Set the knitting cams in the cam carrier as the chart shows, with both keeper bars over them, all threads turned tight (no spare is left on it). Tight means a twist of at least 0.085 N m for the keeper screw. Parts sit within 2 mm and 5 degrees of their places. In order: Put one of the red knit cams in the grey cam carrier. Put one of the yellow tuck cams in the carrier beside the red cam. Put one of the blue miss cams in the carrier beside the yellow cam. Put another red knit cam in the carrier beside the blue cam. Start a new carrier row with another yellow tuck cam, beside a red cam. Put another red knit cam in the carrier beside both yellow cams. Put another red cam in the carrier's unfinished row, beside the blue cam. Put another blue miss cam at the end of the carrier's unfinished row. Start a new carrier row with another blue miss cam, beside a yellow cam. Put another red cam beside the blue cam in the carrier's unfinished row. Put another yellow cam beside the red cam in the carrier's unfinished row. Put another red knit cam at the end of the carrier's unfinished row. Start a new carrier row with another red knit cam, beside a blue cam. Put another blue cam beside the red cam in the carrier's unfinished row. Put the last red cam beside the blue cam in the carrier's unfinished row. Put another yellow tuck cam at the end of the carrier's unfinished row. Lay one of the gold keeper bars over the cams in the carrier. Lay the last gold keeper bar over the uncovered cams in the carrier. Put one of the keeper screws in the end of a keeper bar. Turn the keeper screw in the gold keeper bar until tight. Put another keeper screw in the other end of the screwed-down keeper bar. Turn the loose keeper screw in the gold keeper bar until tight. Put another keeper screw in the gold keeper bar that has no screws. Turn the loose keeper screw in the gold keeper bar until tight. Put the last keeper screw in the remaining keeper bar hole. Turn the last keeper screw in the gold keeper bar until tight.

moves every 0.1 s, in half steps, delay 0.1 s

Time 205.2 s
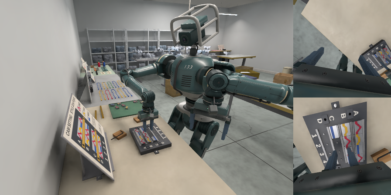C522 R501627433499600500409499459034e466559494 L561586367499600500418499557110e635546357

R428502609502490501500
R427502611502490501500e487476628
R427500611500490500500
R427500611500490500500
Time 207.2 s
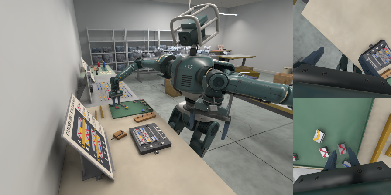C522 R437633531500600500425500434034e486550580 L561586367499600500418500557110e635546357

hold
R500510500
R500520500
R500524500
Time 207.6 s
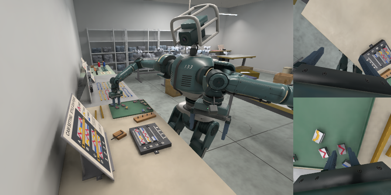C522 R437635531500600500425500434034e486550580 L561586367499600500418500557110e635546357

R501522498500502500500
R500514500
hold
hold
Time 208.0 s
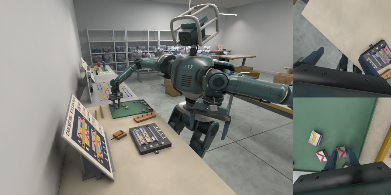C522 R437638531500600500424500435034e485551579 L561586367499600500418500557110e635546357

R500500500500500500478
hold
hold
hold
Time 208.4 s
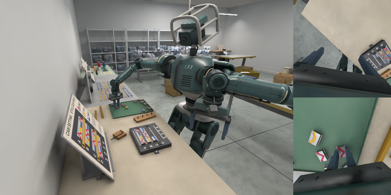C522 R437638531500600500424500435022e485551579 L561586367499600500418500557110e635546357

hold
hold
R500488500
R501474498
R505452491
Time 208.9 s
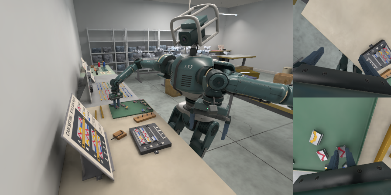C522 R437636531500600500424500435021e485551580 L561586367499600500418500557110e635546357

R513438479
R533452450500504500500
R554476419500508500500e480492485
R570494397500510500500e463496467
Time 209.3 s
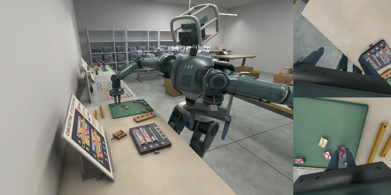C522 R442627523500600500423500436021e486550581 L561586367499600500418500557110e635546357

R576498386500512500500e453498453
R581500384500512500500
R581498384500512500500
R581500384499512497500
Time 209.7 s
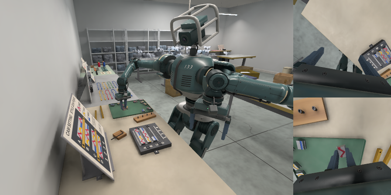C522 R459626499499600501418500443021e477549571 L561586367499600500418500557110e635546357

R579500383499512497500e442506396
R579500383498510499500
R578500385500510500500
R580500385500512500500
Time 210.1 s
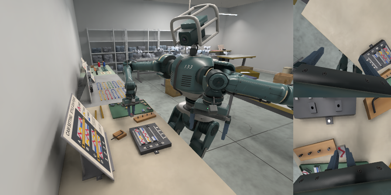C522 R476626473499600501414500450021e464551548 L561586367499600500418500557110e635546357

R581498384498512499500e483516360
R579498383498512499500e497510358
R578500385498512499500
R577500389500512500500
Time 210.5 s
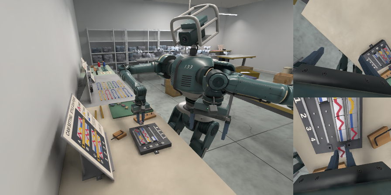C522 R493626448499600501409499458021e461555517 L561586367500600500418500557110e635546357

R573500396500510500500
R554502421498506499500
R533506452498504499500
R513510479
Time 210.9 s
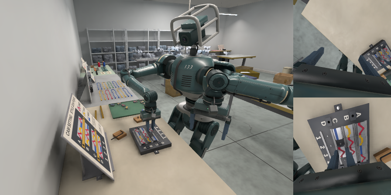C522 R507627428499600501407499464021e467558491 L562586367499600500418500557110e635546357

R503514492
hold
hold
R499500502
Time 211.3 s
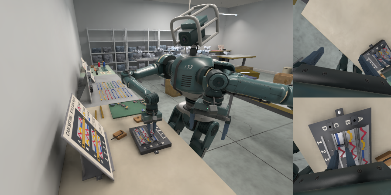C522 R508629427499600501407499464021e469560489 L561586367499600500418500557110e635546357

hold
hold
hold
R500504500
R500510500
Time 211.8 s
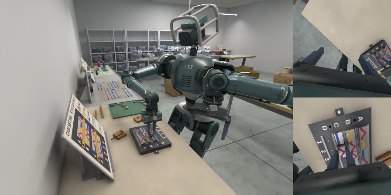C522 R508629427499600500407499464021e469560489 L561586367499600500418500557110e635546357

R500514500
R501516498
R501514498
R500510500
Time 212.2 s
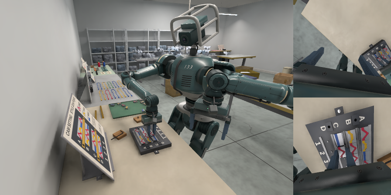C522 R508632427499600501407499464021e469561489 L561586367499600500418500557110e635546357

R500506500
R500506500
hold
hold
hold
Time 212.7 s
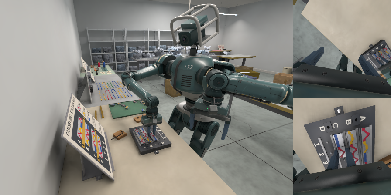C522 R508633427499600500407499464021e470562488 L561586367499600500418500557110e635546357

R500500500
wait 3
R500500500500500500510
R500502500500500500505
hold
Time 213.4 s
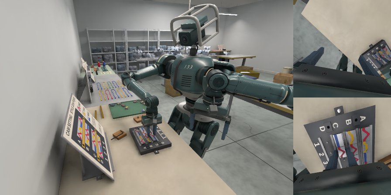C522 R508633427499600500407499464030e470562488 L561586367499600500418500557110e635546357

hold
R500498500
R500486500
R499476504
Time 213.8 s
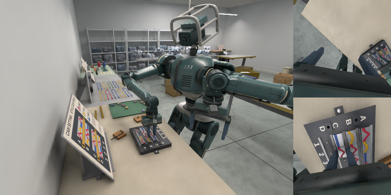C522 R508633427499600500407499464026e470562488 L561586367499600500418500557110e635546357

R494470511500502500500
R486474529500504500500
R468486563500508500500
R454496594500510500508
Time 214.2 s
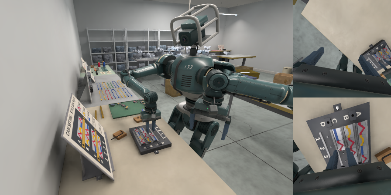C522 R506628431499600500406499466026e467559492 L561586367499600500418499557110e635546357

R443500616500512500500
R439500625500514500500
R439500627503514499500
R439502627503514499500e508480652
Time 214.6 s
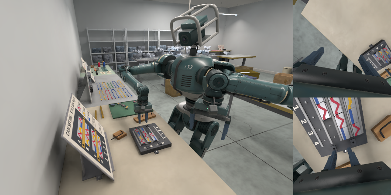C522 R493627457499600500403499475034e461557518 L561586367499600500418499557110e635546357

R438502629500516500500e527476652
R438500629500516500500
R438500629502514501500
R438502629502514501500
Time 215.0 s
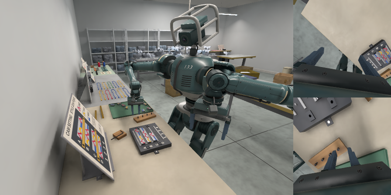C522 R480627485500600499401500487034e466553552 L561586367499600500418499557110e635546357

R436500628502514501500
R436500628502514501500
R439500627502514501500
R444506616502514501500
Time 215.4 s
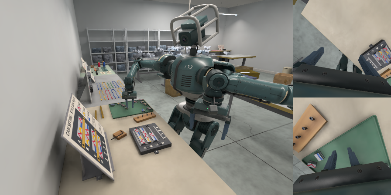C522 R466627513500600500400500497034e485550579 L561586367499600500418499557110e635546357

R455516591500510500500
R469524561500506500500
R485526531502504501500
R497522509
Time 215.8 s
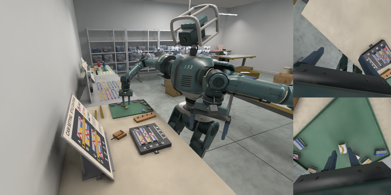C522 R458632530500600500400500504034e497549588 L561586367499600500418499557110e635546357

hold
hold
hold
R500510500
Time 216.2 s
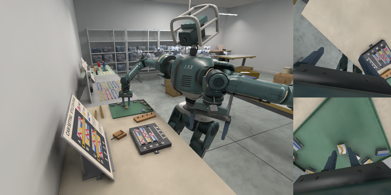C522 R458633530500600500400500504034e496549588 L561586367499600500418500557110e635546357

R500522500500502500500
R500526500
R500522500
R500512500
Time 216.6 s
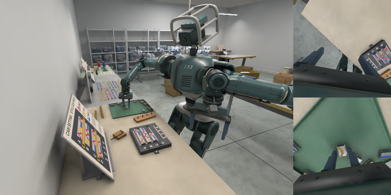C522 R458637530500600500400500505034e495550587 L561586367499600500418500557110e635546357

hold
R500500500
R500500500500500500478
hold
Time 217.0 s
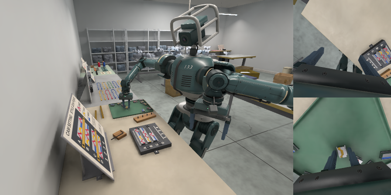C522 R458638531500600500400500505033e494550587 L561586367499600500418500557110e635546357

hold
hold
hold
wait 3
R500488500
